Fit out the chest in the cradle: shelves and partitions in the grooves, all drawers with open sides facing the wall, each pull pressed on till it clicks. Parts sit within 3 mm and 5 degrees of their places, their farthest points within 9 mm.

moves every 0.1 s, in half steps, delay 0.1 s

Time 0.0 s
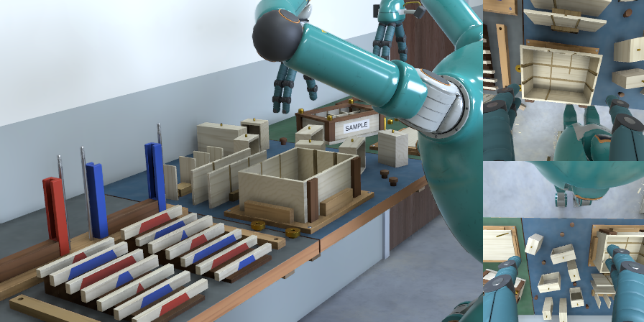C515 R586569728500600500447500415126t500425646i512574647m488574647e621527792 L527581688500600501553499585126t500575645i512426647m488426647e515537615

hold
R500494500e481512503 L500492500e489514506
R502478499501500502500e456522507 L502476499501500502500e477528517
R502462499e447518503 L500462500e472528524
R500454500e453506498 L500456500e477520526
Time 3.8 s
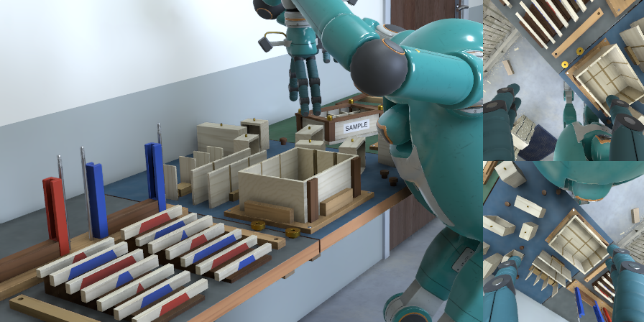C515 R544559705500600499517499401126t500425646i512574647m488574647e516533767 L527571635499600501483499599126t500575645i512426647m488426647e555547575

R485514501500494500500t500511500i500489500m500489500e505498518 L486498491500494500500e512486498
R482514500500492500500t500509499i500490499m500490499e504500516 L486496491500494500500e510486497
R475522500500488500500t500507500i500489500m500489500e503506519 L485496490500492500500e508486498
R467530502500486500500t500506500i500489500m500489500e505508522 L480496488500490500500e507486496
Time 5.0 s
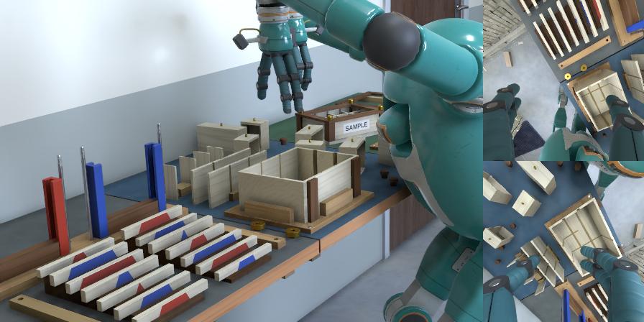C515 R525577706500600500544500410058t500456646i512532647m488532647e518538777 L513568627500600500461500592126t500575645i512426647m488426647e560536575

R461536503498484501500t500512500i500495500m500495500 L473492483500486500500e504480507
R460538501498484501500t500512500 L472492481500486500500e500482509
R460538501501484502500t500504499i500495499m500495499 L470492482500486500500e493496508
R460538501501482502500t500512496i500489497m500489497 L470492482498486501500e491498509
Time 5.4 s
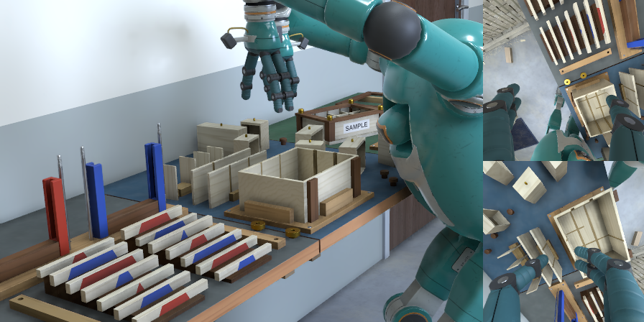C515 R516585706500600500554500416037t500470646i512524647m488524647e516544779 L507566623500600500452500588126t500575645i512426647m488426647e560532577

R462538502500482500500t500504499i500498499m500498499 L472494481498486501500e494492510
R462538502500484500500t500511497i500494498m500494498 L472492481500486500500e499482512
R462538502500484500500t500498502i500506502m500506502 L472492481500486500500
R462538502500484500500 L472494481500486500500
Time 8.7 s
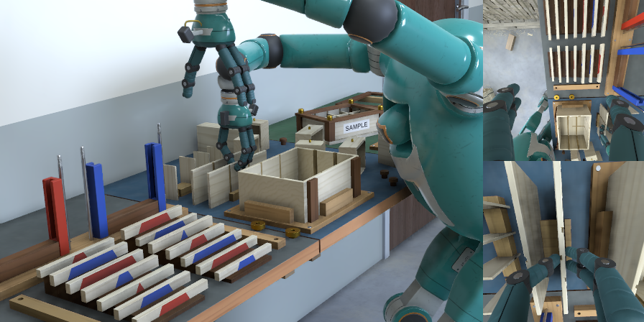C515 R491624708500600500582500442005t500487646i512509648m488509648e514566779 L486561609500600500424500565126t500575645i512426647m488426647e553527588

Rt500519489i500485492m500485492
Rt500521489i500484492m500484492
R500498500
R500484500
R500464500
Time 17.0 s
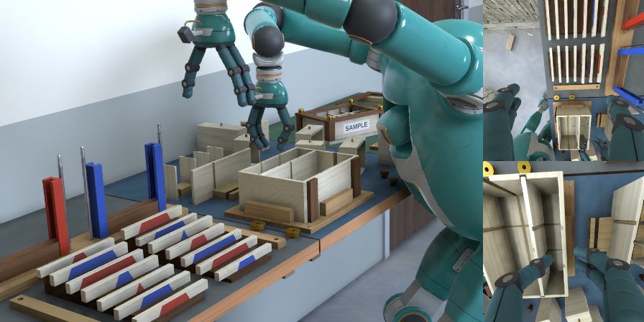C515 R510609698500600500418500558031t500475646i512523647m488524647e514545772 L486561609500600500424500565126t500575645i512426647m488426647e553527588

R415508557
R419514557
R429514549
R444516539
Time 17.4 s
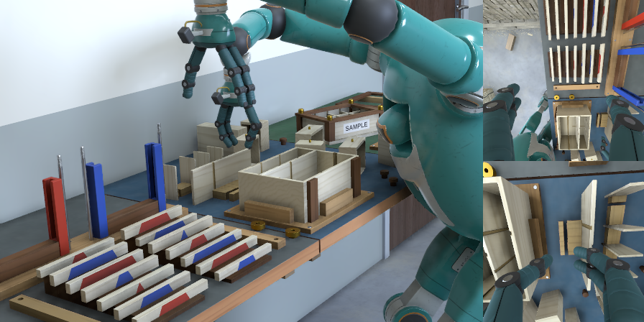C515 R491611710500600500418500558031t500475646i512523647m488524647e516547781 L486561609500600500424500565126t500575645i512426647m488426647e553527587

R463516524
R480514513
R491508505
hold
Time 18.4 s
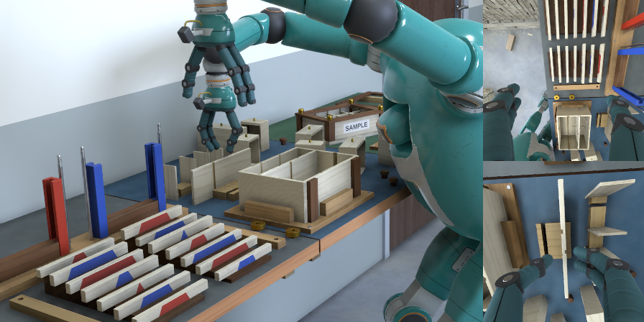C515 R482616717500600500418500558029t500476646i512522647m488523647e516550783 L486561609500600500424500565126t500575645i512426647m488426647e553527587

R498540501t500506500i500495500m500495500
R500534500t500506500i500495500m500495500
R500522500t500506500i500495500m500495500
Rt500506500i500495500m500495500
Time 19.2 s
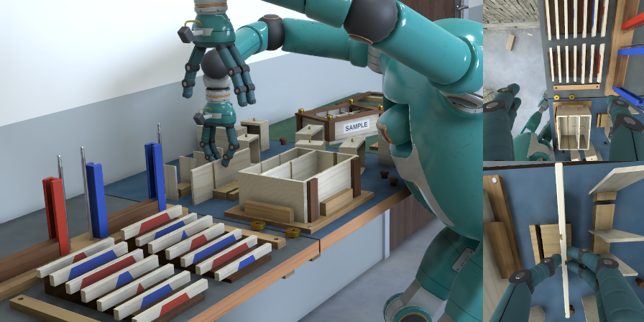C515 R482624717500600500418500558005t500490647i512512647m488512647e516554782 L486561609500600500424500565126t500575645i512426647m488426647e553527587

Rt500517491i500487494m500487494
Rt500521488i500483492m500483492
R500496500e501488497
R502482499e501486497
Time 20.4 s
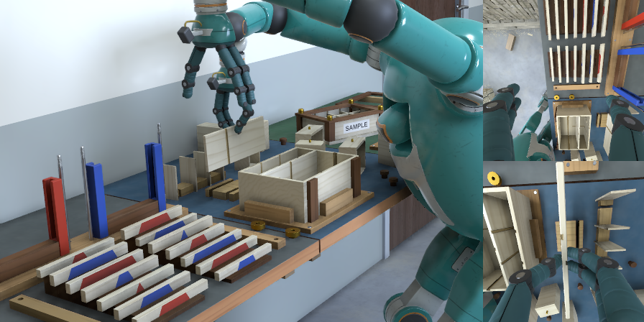C515 R493601709500600500418500558002t500492645i512511646m488511646e517544780 L486561609500600500424500565126t500575645i512426647m488426647e553527587

R585470439e494466455
R587476438
R589480437500500500500
R588486435
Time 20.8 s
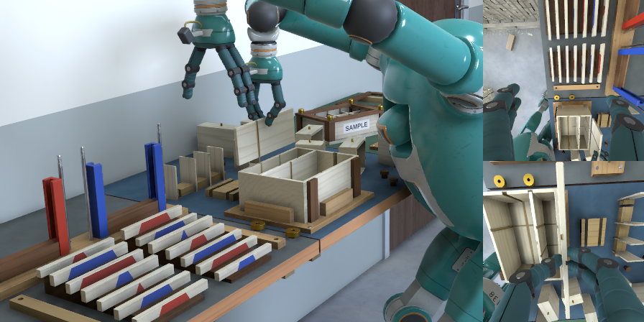C515 R511595696499600501418498558002t500492645i512511646m488511646e516537771 L486561609500600500424500565126t500575645i512426647m488426647e553527588

R584492437500500500500
R573498445
R561502456500500500500
R541508471
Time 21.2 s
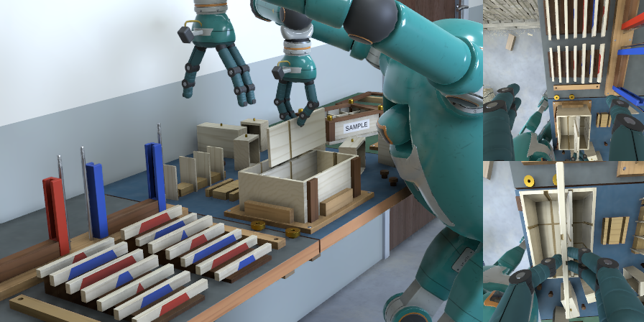C515 R528593683498600502419498558002t500492645i512511646m488511646e514533757 L486561609500600500424500565126t500575645i512426647m488426647e553527588

R523510483
R510506493
hold
R500500500
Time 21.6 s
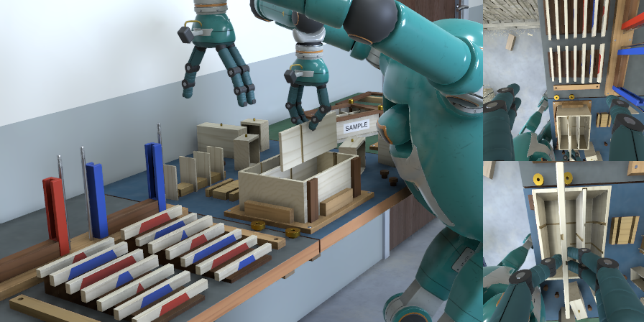C515 R533595680498600502418498558002t500492645i512511646m488511646e514532751 L486561609500600500424500565126t500575645i512426647m488426647e553527588

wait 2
R499502498
R501506497501500502500
R501510497502500504500
R501510497502500504500
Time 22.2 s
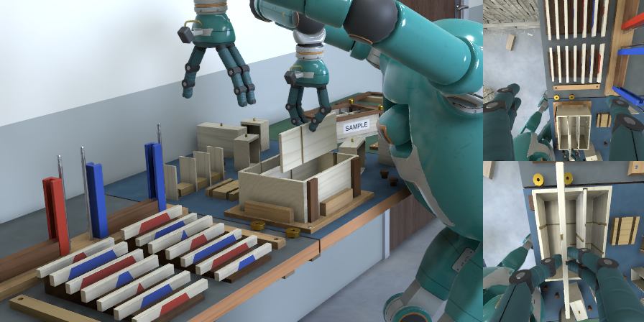C515 R533596680497600502418497558002t500492645i512511646m488511646e514533750 L486561609500600500424500565126t500575645i512426647m488426647e553527588

R501510497502500504500
R501508497
R500508500
R500510500
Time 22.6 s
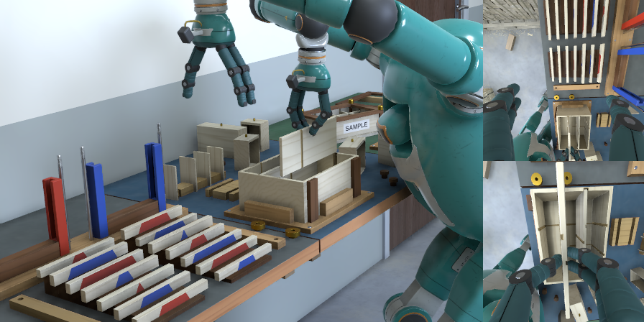C515 R533598679495600503419495558002t500492645i512511646m488511646e514533749 L486561609500600500424500565126t500575645i512426647m488426647e553527588

R500512500
R500510500
hold
hold
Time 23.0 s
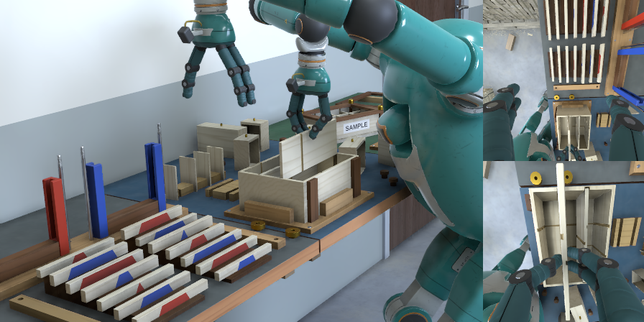C515 R533600679496600503419495558002t500492645i512511646m488511646e514534748 L486561609500600500424500565126t500575645i512426647m488426647e553527588

Rt500519490i500483492
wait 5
R500520500t500522487i500480490m500481491
R500540500t500527484i500476488m500477489
R501558502t500527483m500477488e492524493
R501568502i500476487
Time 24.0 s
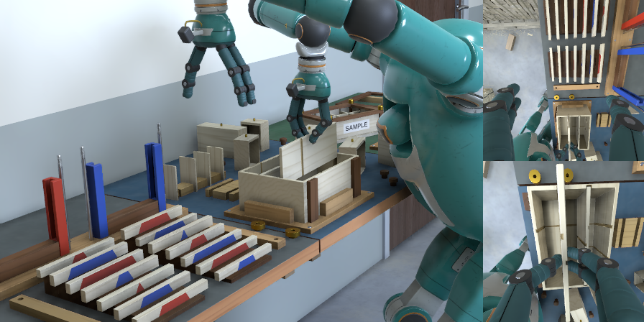C515 R533603679496600503419495558002t500492645i512511646m488511646e513536748 L486561609500600500424500565126t500575645i512426647m488426647e553527588

R501568502
R500560500
R499546498
R499532498
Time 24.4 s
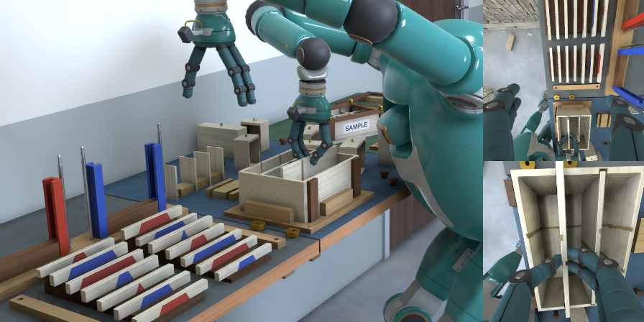C515 R534616679496600503418495558001t500492645i512511646m488511646e511542746 L486561609500600500424500565126t500575645i512426647m488426647e553527588

R499522498
R499516498
hold
hold
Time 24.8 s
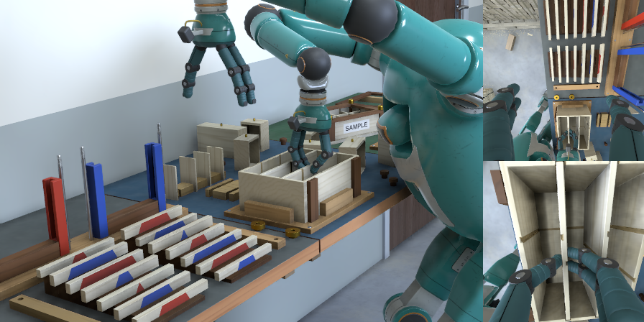C515 R534620679495600503418495558001t500492645i512511646m488511646e510545746 L486561609500600500424500565126t500575645i512426647m488426647e553527588

hold
R499508498t500514493i500487495m500487495
R499504498t500501500i500499500m500499500
R499502498t500499500i500501500m500501500
R499500498t500498500i500502500m500502500
Rt500497500i500503500m500503500
R499496498t500490500i500508500m500508500
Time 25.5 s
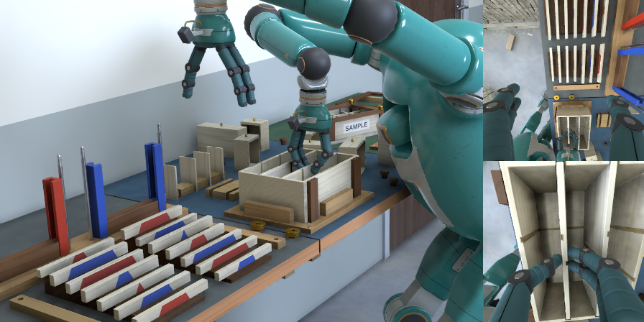C515 R534620679496600503418495558006t500490645i512513646m488513646e510545746 L486561609500600500424500565126t500575645i512426647m488426647e553527588

R500484500t500487500i500510500m500510500
R500468500t500490500i500506500m500506500
R498462501499500498500
R494462506498496496500
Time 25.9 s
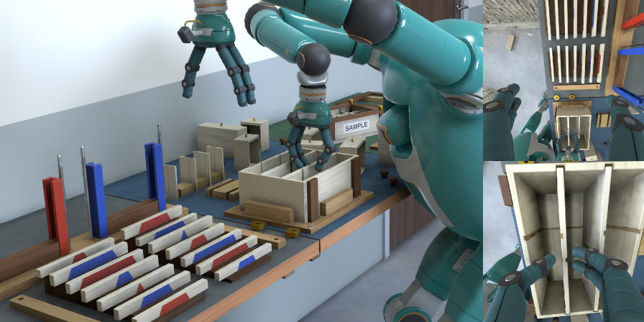C515 R534616679496600503418495558026t500478645i512522646m488522646e511543746 L486561609500600500424500565126t500575645i512426647m488426647e553527588

R477470521497484495500
R456482537497472495500e504498559
R438490553500458496500
R426494564500448496500
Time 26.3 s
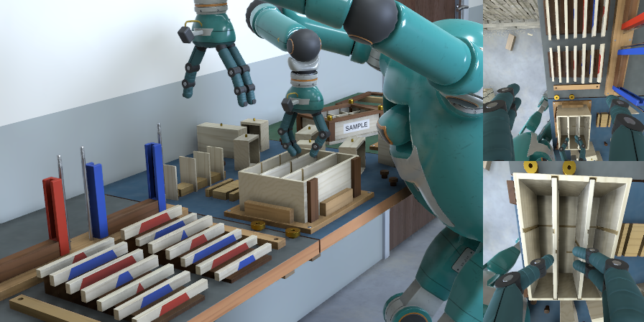C515 R529610683499600501413498549028t500477645i512522646m488522646e511541755 L486561609500600500424500565126t500575645i512426647m488426647e553527588

R419496570499442498500
R417498569500442500500
R418500568500442500500
R418502568500442500500
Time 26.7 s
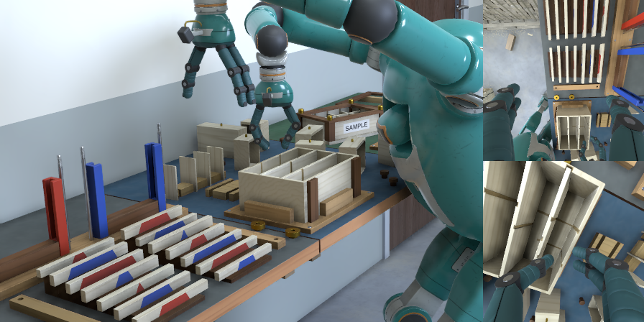C515 R512609697500600500401500511028t500477645i512522646m488522646e514545772 L486561609500600500424500565126t500575645i512426647m488426647e553527587

R419502570500442500500e518508551
R418502568500442500500
R418504568501442502500
R418508568501442502500
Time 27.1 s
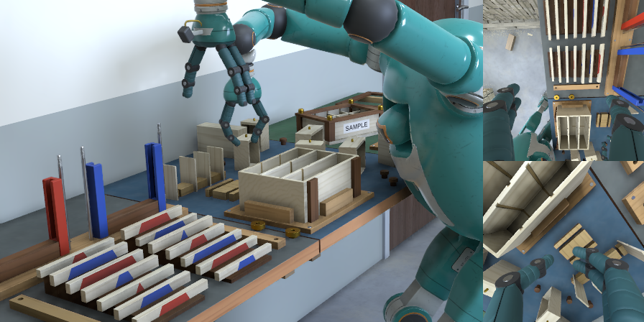C515 R494609712501600500405500469028t500477645i512522646m488522646e517547783 L486561609500600500424500565126t500575645i512426647m488426647e553527587

R420508567501442502500
R424510565500444500500
R433510558500450500500
R446512547501460502500
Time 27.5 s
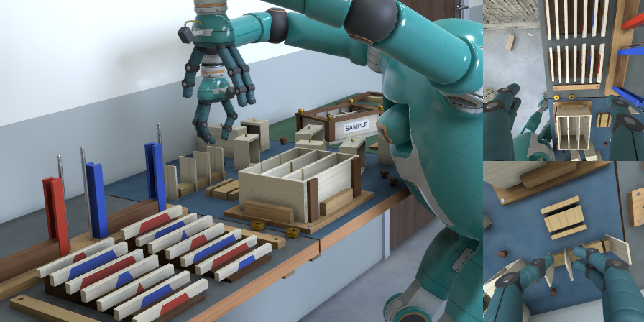C515 R477611727501600500425500433028t500477645i512522646m488522646e519551788 L486561609500600500424500565126t500575645i512426647m488426647e553527587

R464512530501474502500e501502502
R479512516501484502500
R489506506
R498504501500498500500
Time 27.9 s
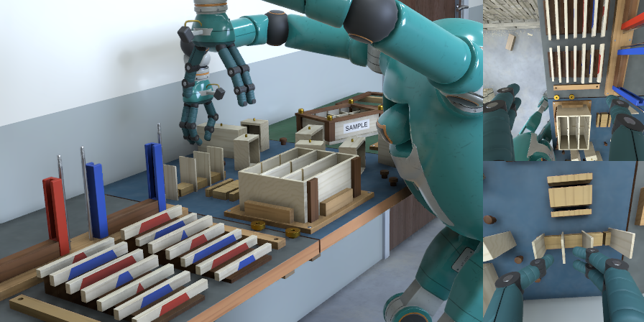C515 R468614734500600500441500419028t500477645i512522646m488522646e519552789 L486561609500600500424500565126t500575645i512426647m488426647e553527587

hold
hold
hold
R500510500t500504500i500496500m500495500
R501522502
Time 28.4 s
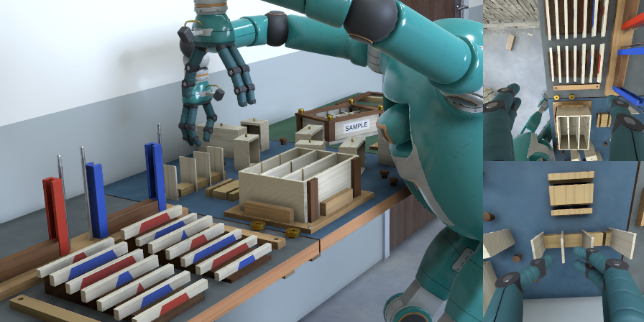C515 R468614734500600500442500418028t500477645i512522646m488522646e519553789 L486561609500600500424500565126t500575645i512426647m488426647e553527587

R501534502t500504500i500496500
R500538500t500504500i500496500m500495500
R500532500t500504500i500496500m500495500
R500520500t500504500i500496500m500495500
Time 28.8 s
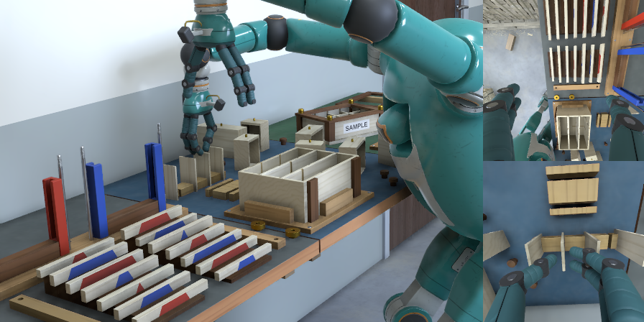C515 R468621734500600500442500418017t500482645i512517646m488516646e519556789 L486561609500600500424500565126t500575645i512426647m488426647e553527587

R500510500t500504500i500496500m500495500
Rt500504500i500496500m500495500
Rt500504500i500495500m500495500
Rt500504500i500495500m500495500
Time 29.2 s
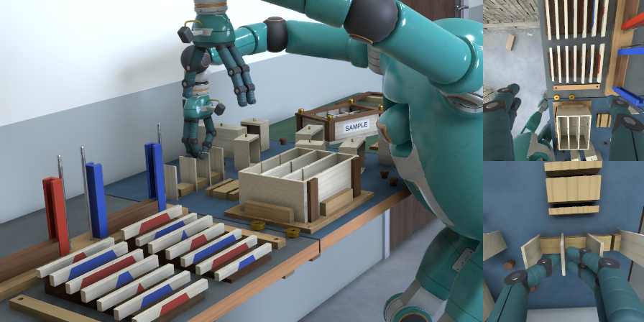C515 R468623734500600500442500418006t500487645i512512646m488510647e519557789 L486561609500600500424500565126t500575645i512426647m488426647e553527587

Rt500504500i500495500m500495500
Rt500499500i500495500m500500499
Rt500504498i500497499m500496498
R500498500t500512494i500492496m500490495
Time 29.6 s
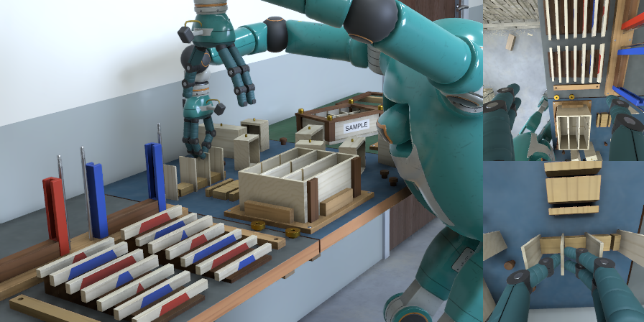C515 R468623734500600500442500418003t500488646i512508647m488508647e519557789 L486561609500600500424500565126t500575645i512426647m488426647e553527587

R500484500t500520490i500488493m500485493
R500466500t500521489i500486492m500484492
R504448498i500486493
R508440494t500519490
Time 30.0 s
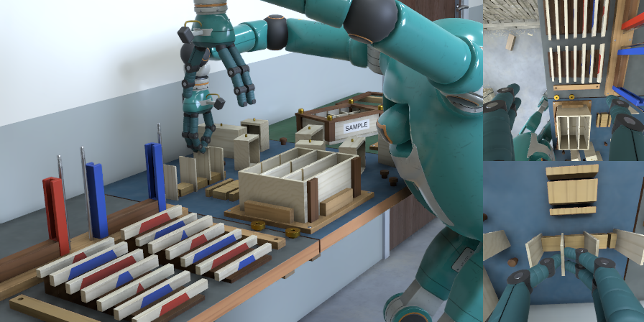C515 R468618734500600500442500418000t500490645i512507646m488507646e519555789 L486561609500600500424500565126t500575645i512426647m488426647e553527587

R522438473e501470493
R540442452498500501500e499466489
R556448434
R563452423
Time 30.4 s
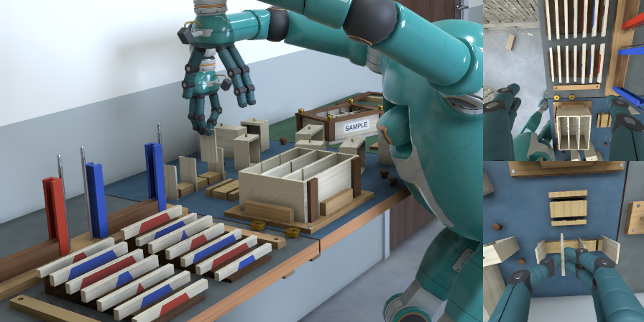C515 R474605727499600499442499419000t500491645i512507646m488507646e519550788 L486561609500600500424500565126t500575645i512426647m488426647e553528588

R568464419
R570468418497500499500
R570474418e486480457
R571476417498500501500e486474448
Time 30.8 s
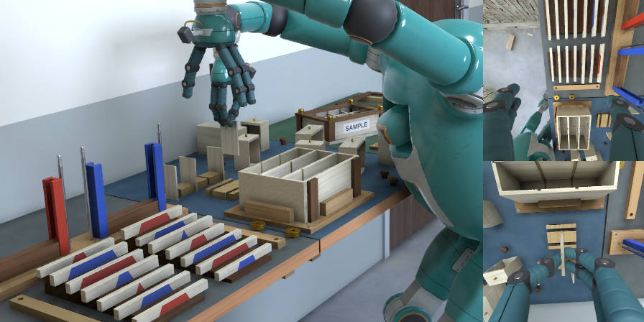C515 R489598710499600498442498419000t500491645i512507646m488507646e517545781 L486561609500600500424500565126t500575645i512426647m488426647e553527588

R570480415498500501500
R569486416
R560492425497500499500
R550496437
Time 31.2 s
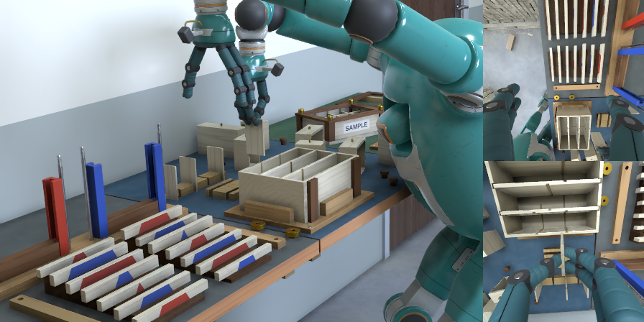C515 R504594692498600498442497419000t500491645i512507646m488507646e514541769 L486561609500600500424500565126t500575645i512426647m488426647e553527587

R535502459
R520506478
R509506491
hold
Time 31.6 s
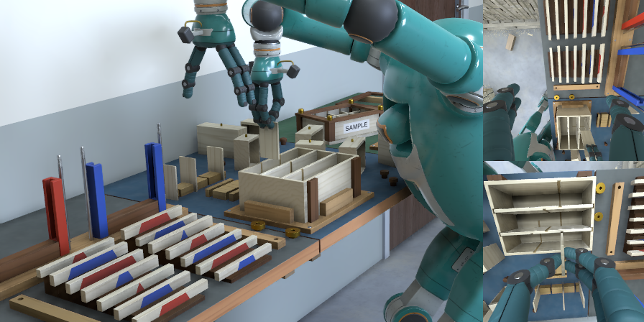C515 R511594684498600497442496419000t500491645i512507646m488507646e512540761 L486561609500600500424500565126t500575645i512426647m488426647e553527587

hold
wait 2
R498502501
R497506499501498502500
R497508499
